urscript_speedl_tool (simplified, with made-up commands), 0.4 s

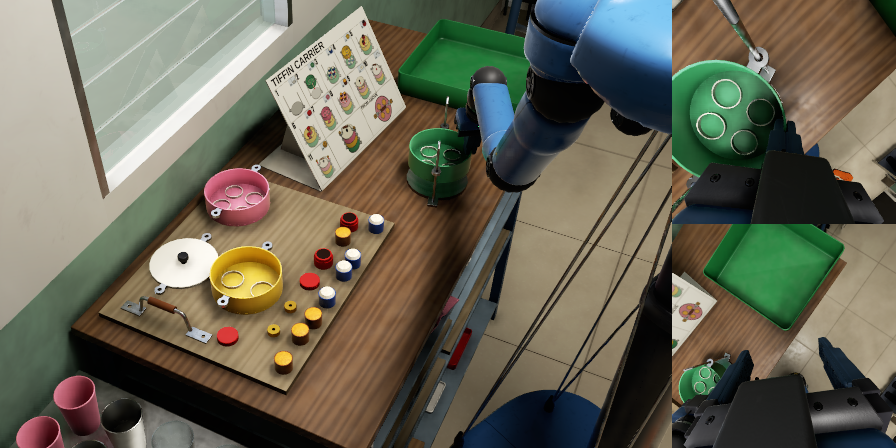R 513 973 1710, -13 91 40, 95 0 31, 94. L 325 1178 1539, -3 97 25, 99 0 13, 4. Base. Camera 2122, 0 68 73, 100 0 0

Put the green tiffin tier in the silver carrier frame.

right: speedl(in_tool([0.000, 0.000, 0.000, 0.00, 0.00, 0.00]), a=5)
right: rq_move(0)
left: speedl(in_tool([-0.027, 0.001, 0.100, 0.00, 0.00, 0.00]), a=5)
left: rq_move(255)
set_base([0.000, 0.000, 0.000])
